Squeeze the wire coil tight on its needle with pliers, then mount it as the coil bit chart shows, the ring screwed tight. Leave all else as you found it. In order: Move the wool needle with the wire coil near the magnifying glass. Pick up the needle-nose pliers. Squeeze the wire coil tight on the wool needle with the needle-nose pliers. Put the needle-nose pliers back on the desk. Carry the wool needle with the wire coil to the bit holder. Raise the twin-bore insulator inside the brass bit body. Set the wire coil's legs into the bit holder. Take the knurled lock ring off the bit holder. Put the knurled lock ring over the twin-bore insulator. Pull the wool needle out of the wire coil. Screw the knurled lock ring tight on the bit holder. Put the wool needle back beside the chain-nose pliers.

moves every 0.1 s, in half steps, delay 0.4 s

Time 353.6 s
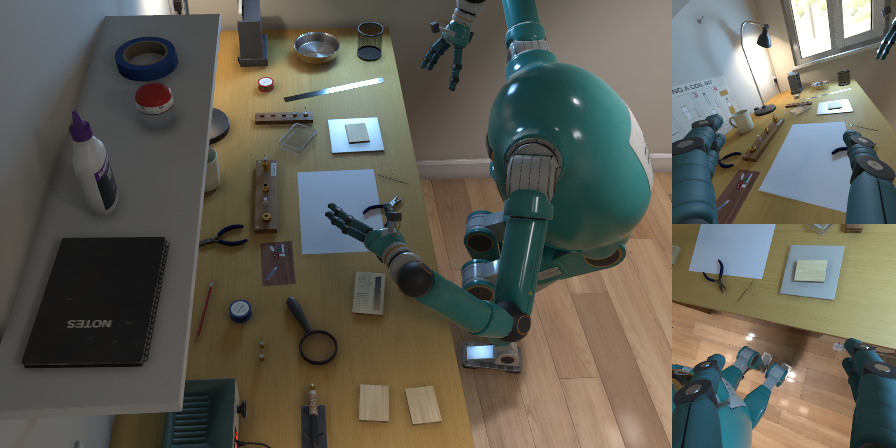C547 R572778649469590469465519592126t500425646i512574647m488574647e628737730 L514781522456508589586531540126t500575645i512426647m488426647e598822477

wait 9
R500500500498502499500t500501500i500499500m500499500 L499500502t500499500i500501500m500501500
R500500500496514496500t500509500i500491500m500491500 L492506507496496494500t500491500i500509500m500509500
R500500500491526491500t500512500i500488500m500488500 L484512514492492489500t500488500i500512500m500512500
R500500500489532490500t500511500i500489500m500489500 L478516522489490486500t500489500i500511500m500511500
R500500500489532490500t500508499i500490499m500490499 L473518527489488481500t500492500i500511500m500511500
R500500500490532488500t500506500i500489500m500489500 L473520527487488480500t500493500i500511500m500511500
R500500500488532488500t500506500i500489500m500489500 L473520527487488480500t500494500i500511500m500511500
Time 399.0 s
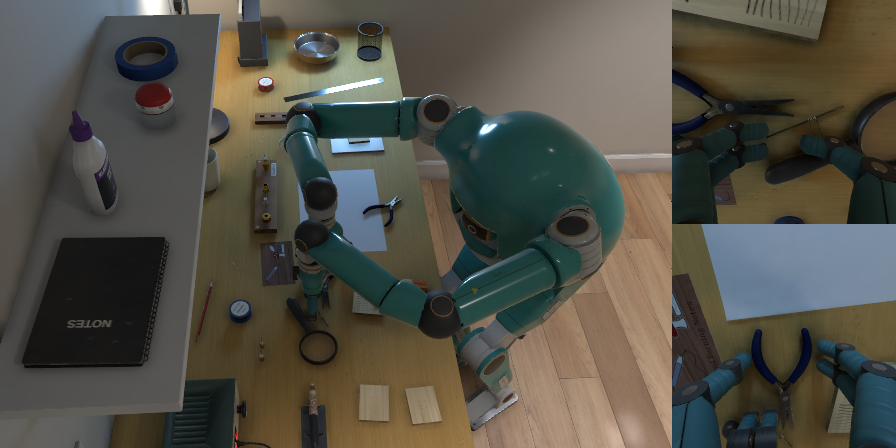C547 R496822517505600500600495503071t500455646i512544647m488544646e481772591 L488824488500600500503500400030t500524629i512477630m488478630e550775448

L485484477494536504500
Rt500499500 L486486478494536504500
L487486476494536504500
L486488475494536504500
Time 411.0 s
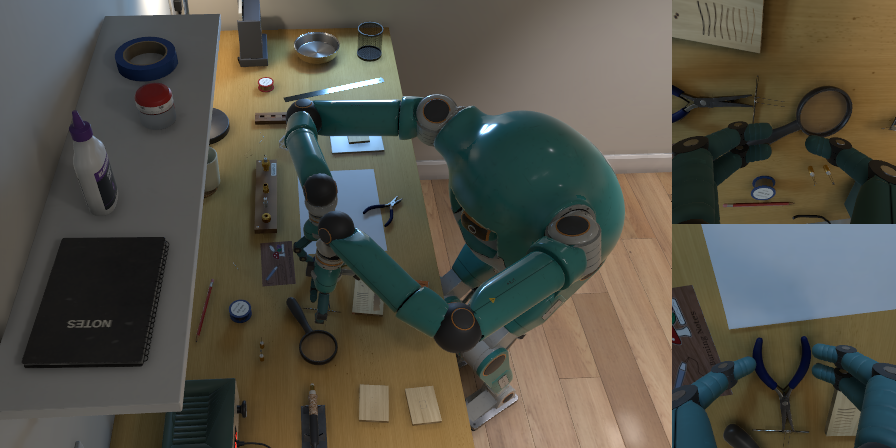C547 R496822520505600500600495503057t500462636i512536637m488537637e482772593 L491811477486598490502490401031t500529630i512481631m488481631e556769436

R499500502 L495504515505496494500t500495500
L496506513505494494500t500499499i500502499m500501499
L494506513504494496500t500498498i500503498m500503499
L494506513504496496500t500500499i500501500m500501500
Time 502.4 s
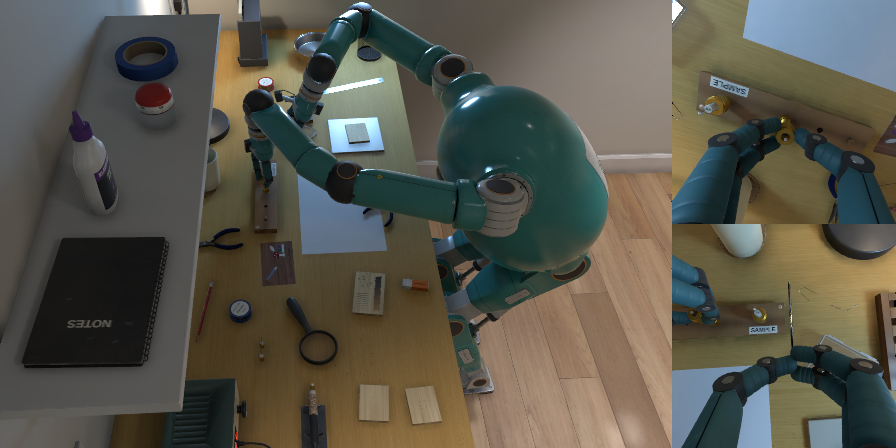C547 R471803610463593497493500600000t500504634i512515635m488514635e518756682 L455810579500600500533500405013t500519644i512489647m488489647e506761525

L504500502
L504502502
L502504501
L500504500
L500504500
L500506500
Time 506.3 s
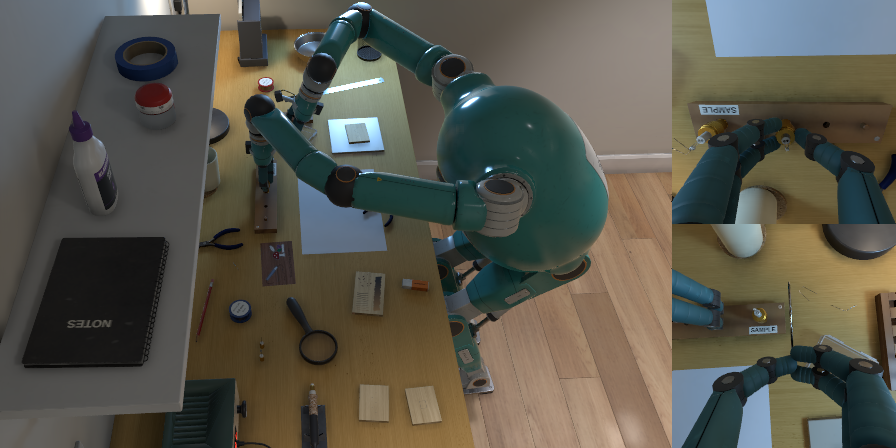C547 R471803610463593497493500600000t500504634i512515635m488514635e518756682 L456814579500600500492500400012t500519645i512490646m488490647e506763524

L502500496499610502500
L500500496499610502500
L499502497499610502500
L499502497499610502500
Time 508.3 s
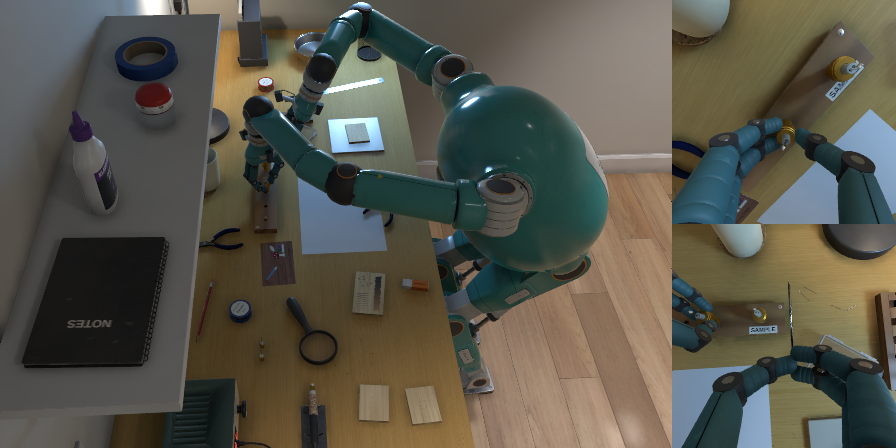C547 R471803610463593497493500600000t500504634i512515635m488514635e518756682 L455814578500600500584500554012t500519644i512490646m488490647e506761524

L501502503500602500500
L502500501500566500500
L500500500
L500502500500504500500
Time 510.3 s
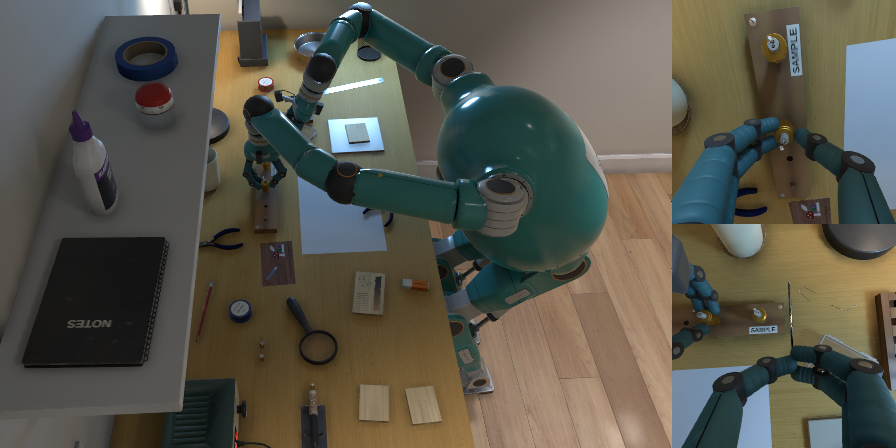C547 R471803610463593497493500600000t500504634i512515635m488514635e518756682 L455814578500600500600500499016t500519645i512486646m488486647e506761524

L501500498500390500500
L501500498500388500500e499510497
L501500498500388500500t500497499
L501502498501390498500
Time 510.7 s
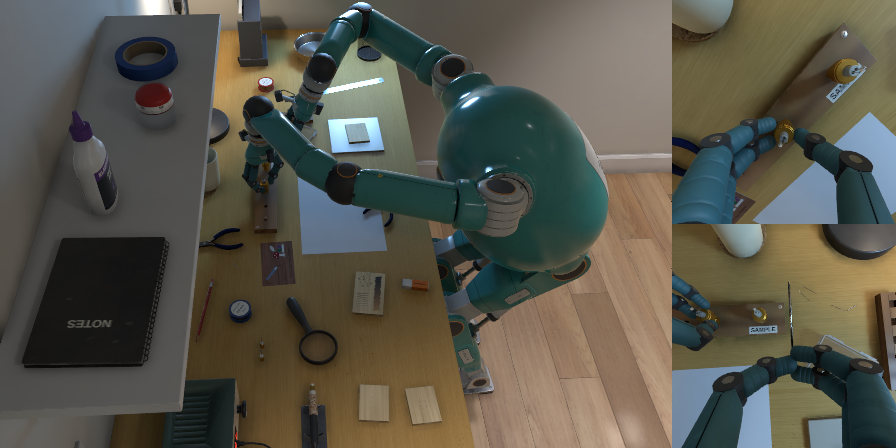C547 R471803610463593497493500600000t500504634i512515635m488514635e518756682 L455814578500600500569500572018t500519645i512483646m488484647e506761524

L502500496501390498500
L502500496501388498500
L503500499500388500500
L502502501500390500500t500497499
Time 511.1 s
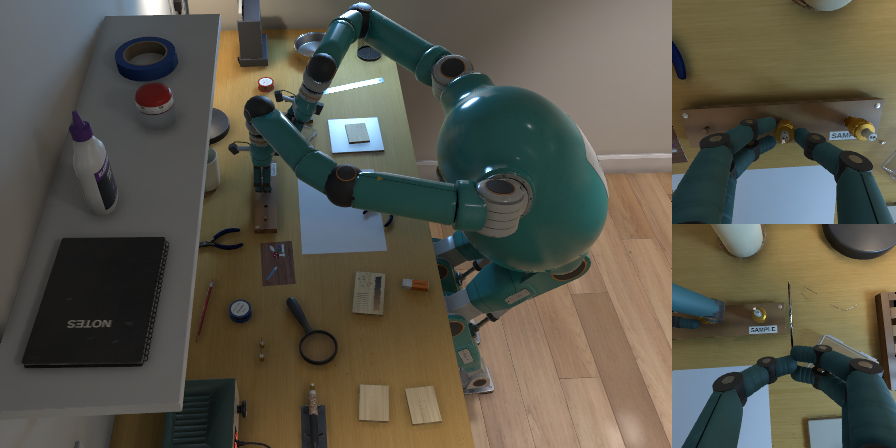C547 R471803610463593497493500600000t500504634i512515635m488514635e518756682 L455814578500600500495500600018t500519645i512483646m488484647e506762523

L502502501501390498500t500497498
L502500501501390498500
L502500501499388497500
L504500502499388497500
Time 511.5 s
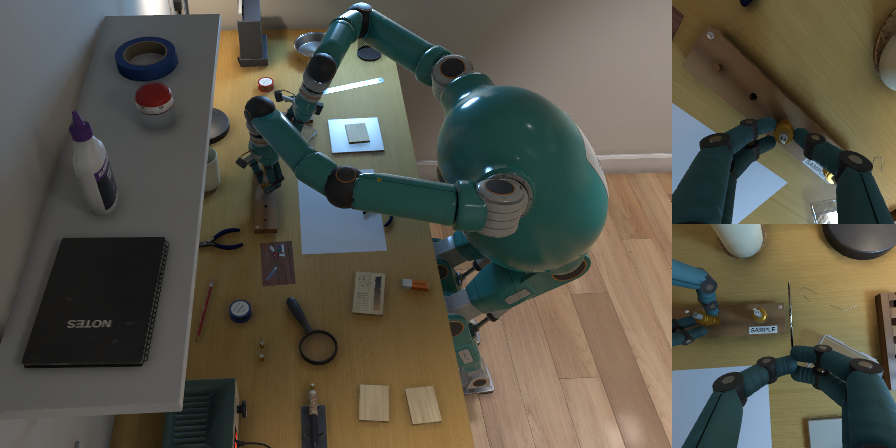C547 R471803610463593497493500600000t500504634i512515635m488514635e518756682 L456814578500600500423500564018t500518645i512483646m488484647e505762523

L504500502500390500500t500496499
L501500503500390500500
L501500503501390498500
L500500504501390498500
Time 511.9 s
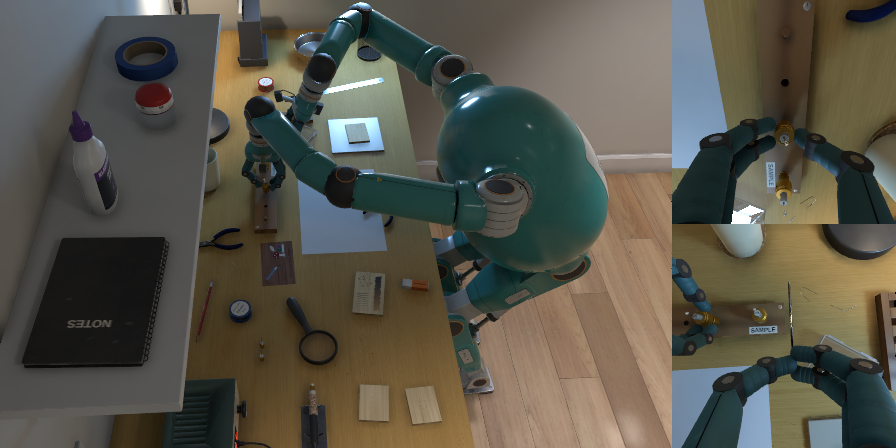C547 R471803610463593497493500600000t500504634i512515635m488514635e518756682 L456814578500600500401500488018t500518644i512483646m488484647e506762523

L500500504500390500500t500498500
L500498504500390500500
L501498503503388499500
L499500502503396499500
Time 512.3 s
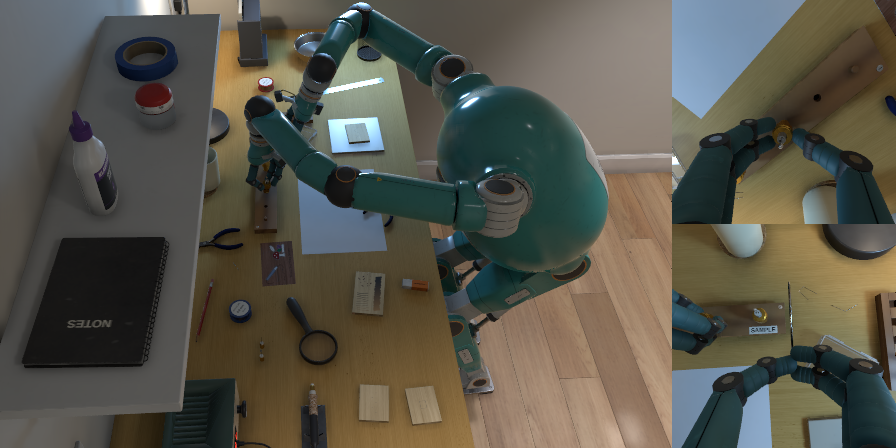C547 R471803610463593497493500600000t500504634i512515635m488514635e518756682 L456814578500600500441500420017t500517644i512483646m488484647e506763523

L499500502500436500500
L500500504500476500500
hold
Lt500498499
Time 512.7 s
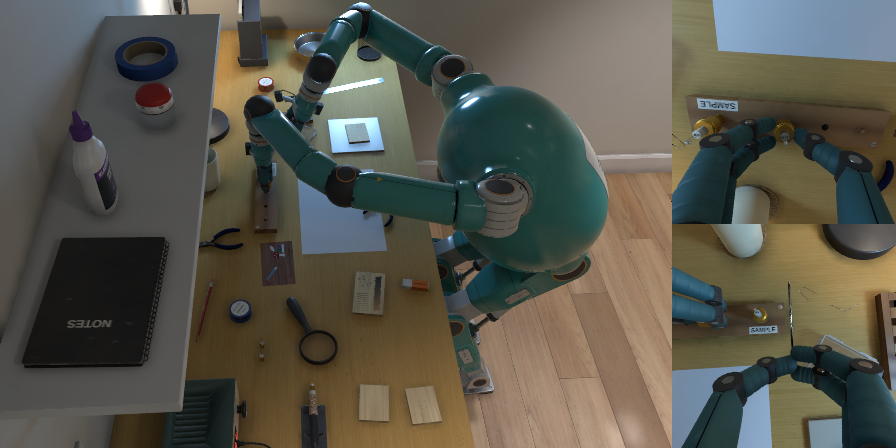C547 R471803610463593497493500600000t500504634i512515635m488514635e518756682 L455814578500600500518500402018t500518645i512483646m488484647e506763524

Lt500501500i500503500m500504499
Lt500502501i500505500m500506500
Lt500502501
Li500499500m500505500
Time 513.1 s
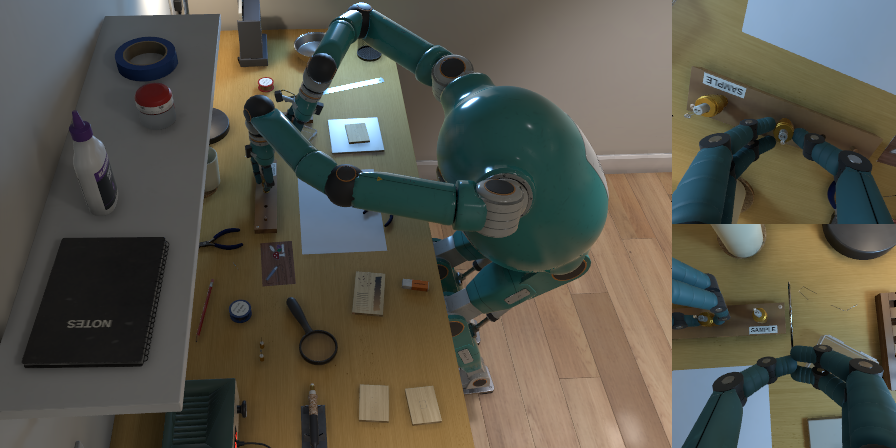C547 R471803610463593497493500600000t500504634i512515635m488514635e518756682 L455814579500600500537500407017t500517645i512483646m488484647e506763524

Lm500506500
Lm500506500
Lt500498499i500502499m500501499
Lt500495499i500505499m500503498
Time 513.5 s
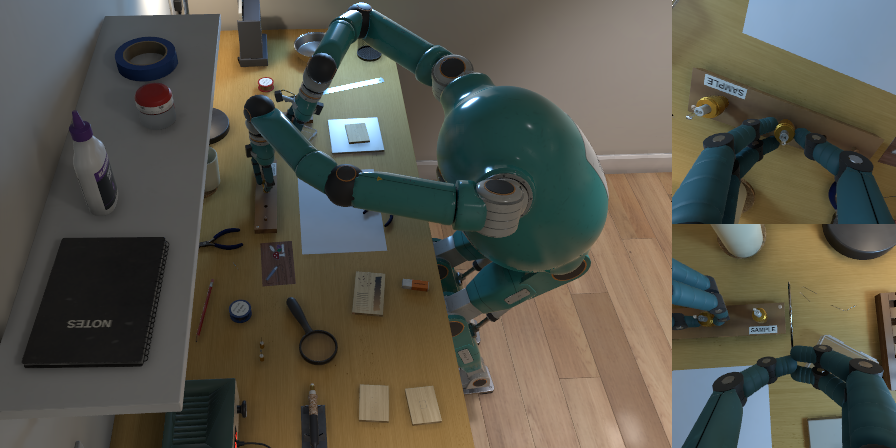C547 R471803610463593497493500600000t500504634i512515635m488514635e518756682 L455814579500600500536500407016t500520645i512485647m488489647e506763525

L501500498500506500500i500505499
L503500499500542500500t500495499m500504498
L503500499500582500500t500495498i500506498m500504498
L503500499499606502500t500494498i500507498m500505498
L503500499499612502500t500494497i500508497m500506497
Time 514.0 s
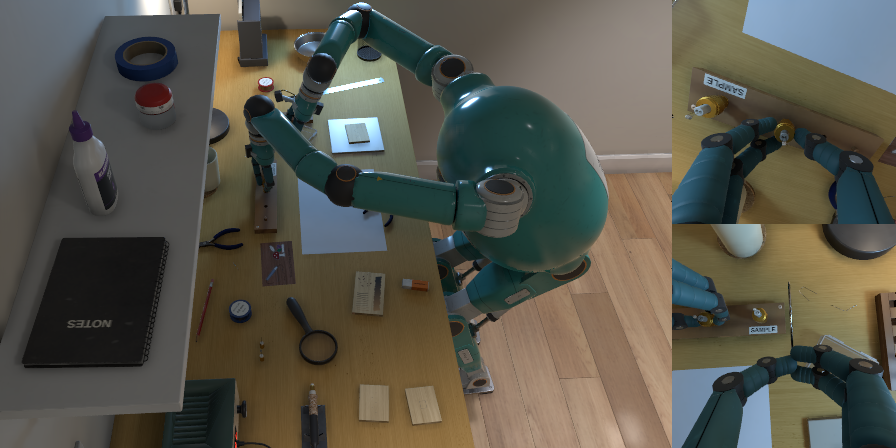C547 R471803610463593497493500600000t500504634i512515635m488514635e518756682 L455814579500600500536500407014t500519645i512485646m488491647e506763525

L504500497497610501500t500493497i500509497m500507497
L504500497498610499500t500492497i500510497m500508497
L503500495500612500500m500507497
L503500495499612502500
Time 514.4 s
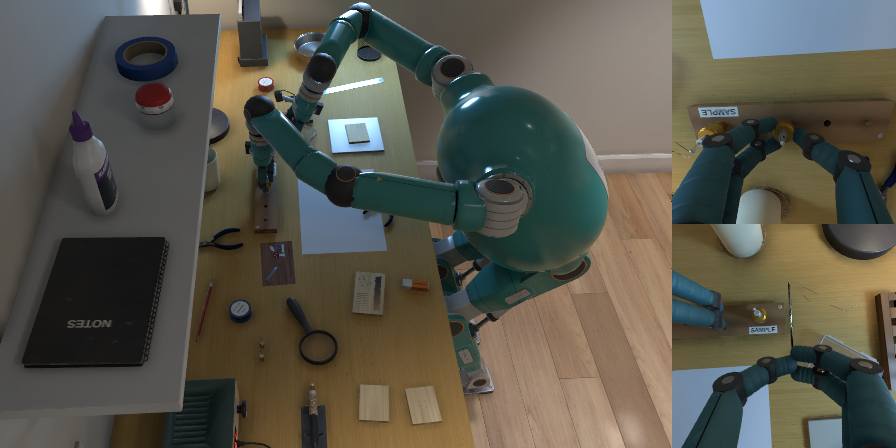C547 R471803610463593497493500600000t500504634i512515635m488514635e518756682 L455814579500600501487501401012t500517645i512485647m488491646e506763524

L501500494499612502500t500491497
L501500494497612501500
L499500493497612501500
L496500494500612500500
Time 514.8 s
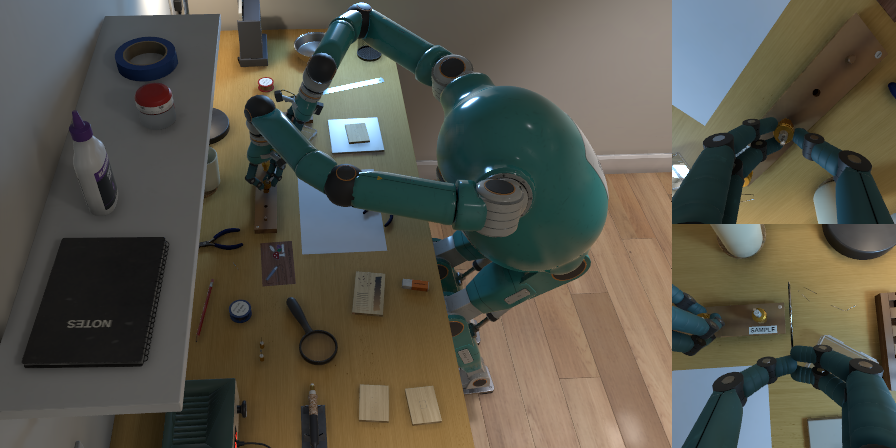C547 R471803610463593497493500600000t500504634i512515635m488514635e518756682 L456814579500600501419501442011t500517645i512485647m488493646e506762524

L496500494500612500500
L496502494499610502500i500510496m500505498
L494502495499610502500
L494500495499612502500
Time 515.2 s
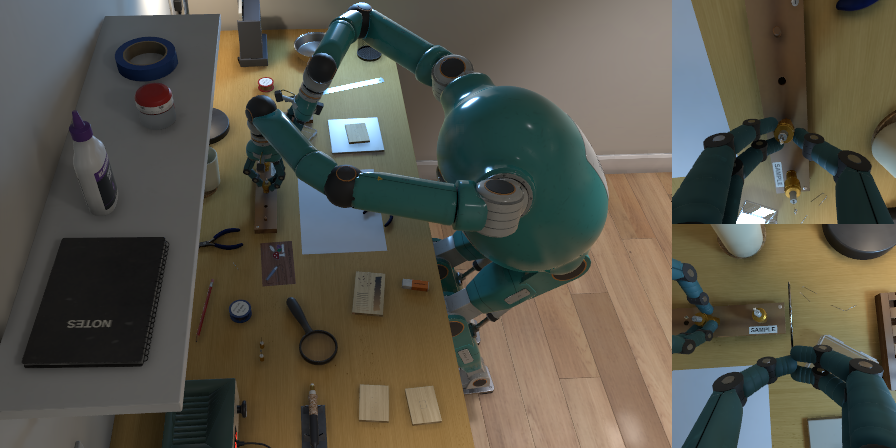C547 R471803610463593497493500600000t500504634i512515635m488514635e518756682 L456814579500600500402500519011t500517645i512485647m488493646e506762523

L495500497499610502500
L495502497499610502500
L496502500499610502500
L496502500500610500500
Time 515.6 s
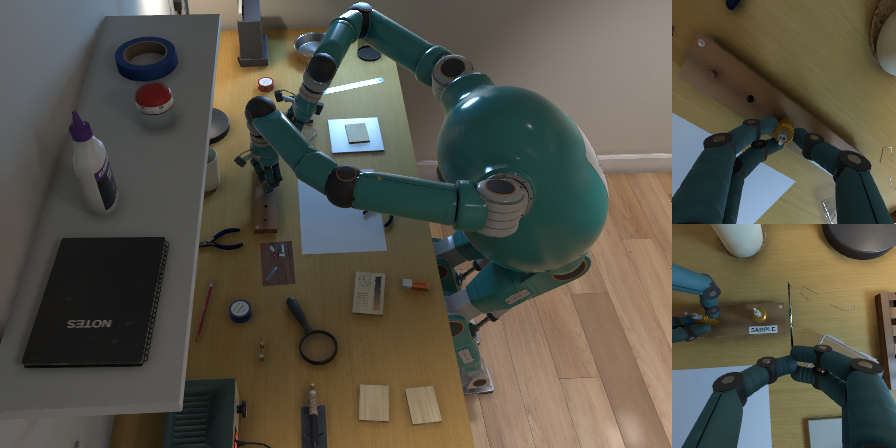C547 R471803610463593497493500600000t500504634i512515635m488514635e518756682 L456814578500600500448500585011t500517645i512486647m488493646e506762523

L495502502500610500500
L496500503499612502500
L497500505499612502500
L497502505499612502500
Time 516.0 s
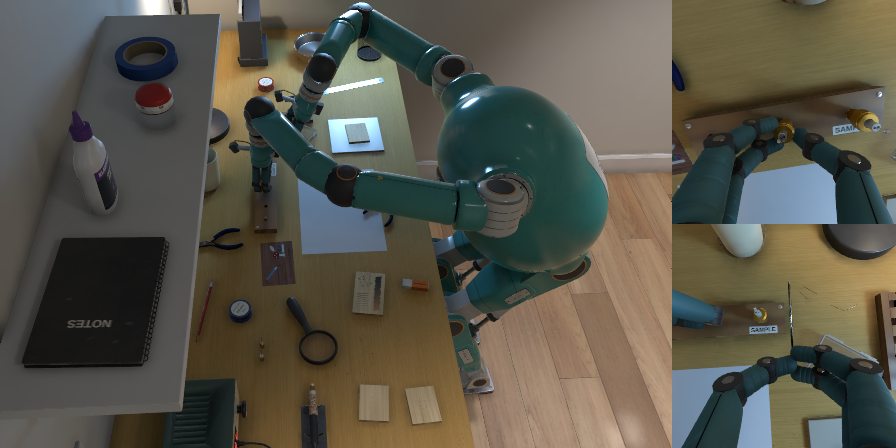C547 R471803610463593497493500600000t500504634i512515635m488514635e518756682 L455814578500600500526500596011t500517645i512485647m488493646e506761523

L498502504500612500500i500510496m500504499
L500500504500610500500
L500502504500610500500
L503502504500606500500
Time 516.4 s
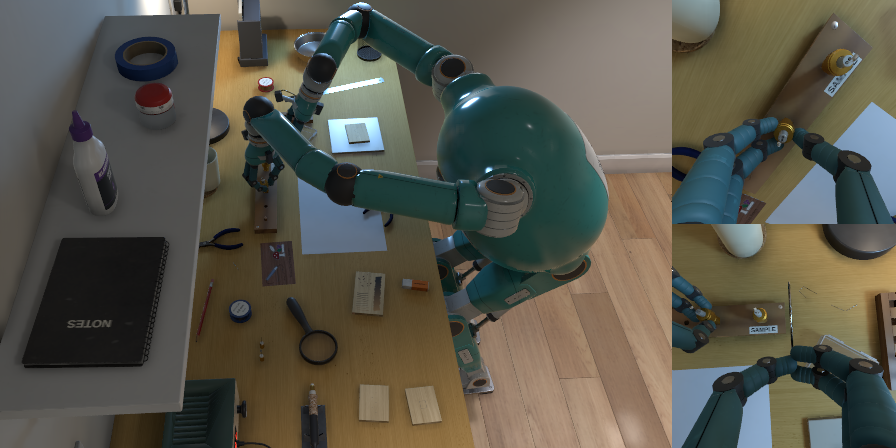C547 R471803610463593497493500600000t500504634i512515635m488514635e518756682 L455814578500600500588500547011t500517645i512486647m488493646e506761524

L503500504500570500500
hold
hold
hold
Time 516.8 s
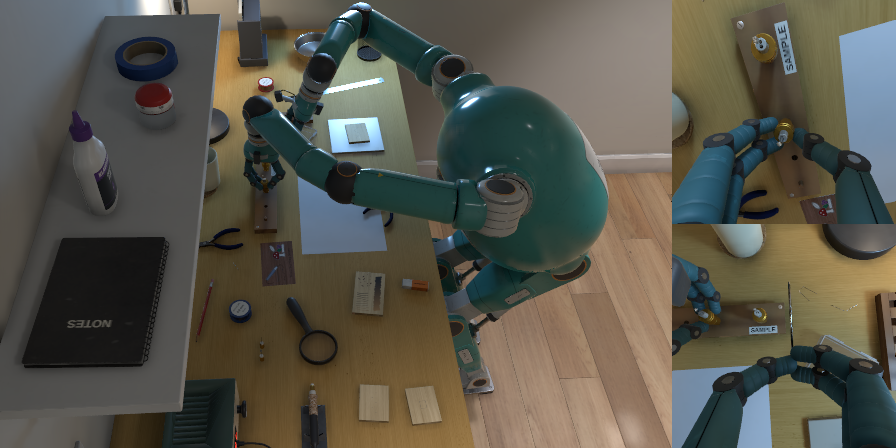C547 R471803610463593497493500600000t500504634i512515635m488514635e518756682 L454814578500600500594500467011t500517645i512485647m488493646e506761525

Lt500494498i500507497m500502499
Lt500499500i500502500m500501500
Lt500501500i500499500m500499500
Lt500502500i500498500m500497500
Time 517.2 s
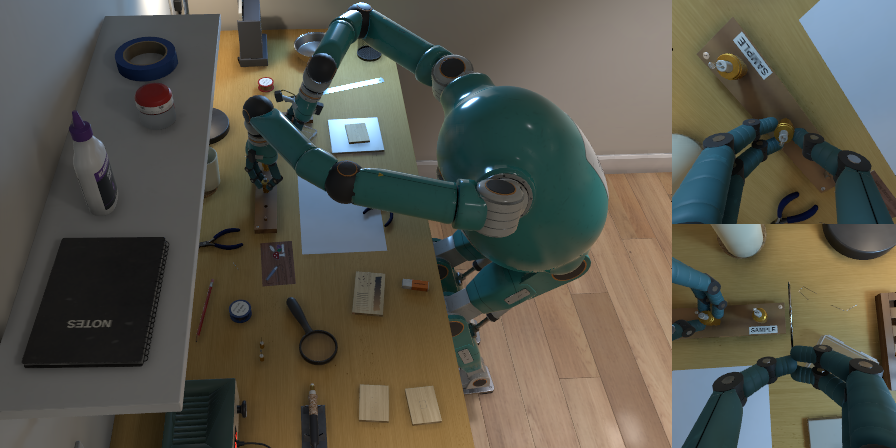C547 R471803610463593497493500600000t500504634i512515635m488514635e518756682 L455814579500600500580500440011t500517645i512486646m488493646e506761525

Lt500503500i500496500m500496500
hold
Li500498500
Lt500500499m500499500
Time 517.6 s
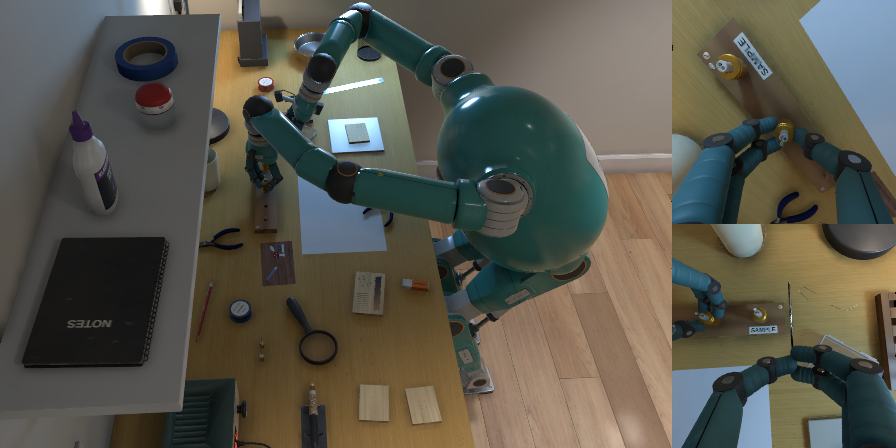C547 R471803610463593497493500600000t500504634i512515635m488514635e518756682 L455814579500600500580500440013t500518645i512485647m488493646e506761525

L501500498500488500500t500497500
L499500497500446500500t500497500
L497500496500408500500t500498500
L496500498500392500500
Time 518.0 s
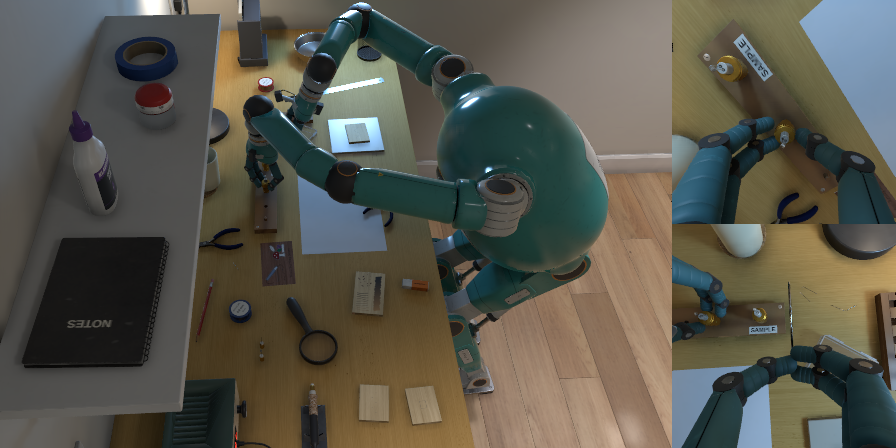C547 R471803610463593497493500600000t500504634i512515635m488514635e518756682 L455814579500600500580500440019t500521645i512481647m488489646e506761525

L498500499500390500500
L500500500502390501500t500498499
L499500497502388501500t500497499
L499500497500390500500
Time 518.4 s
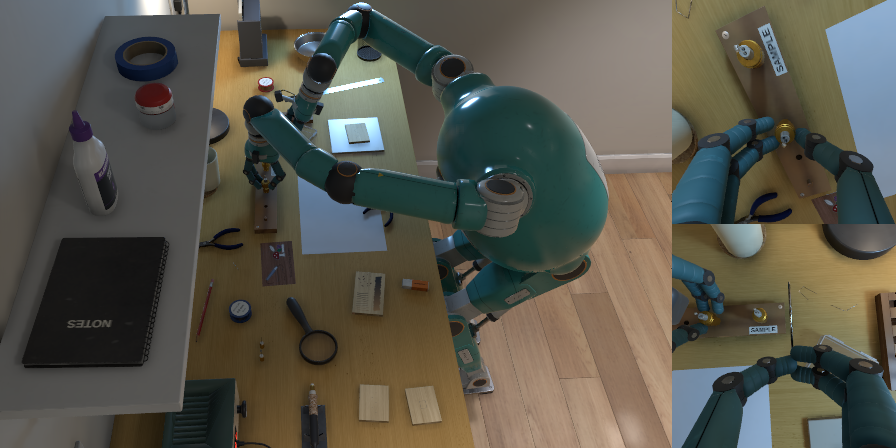C547 R471803610463593497493500600000t500504634i512515635m488514635e518756682 L455814579500600500596500473018t500520645i512481647m488488647e506761525

L501500498501390498500t500497499e500510500
L501500498501388498500
L500502496501388498500
L502502496500388500500t500497499
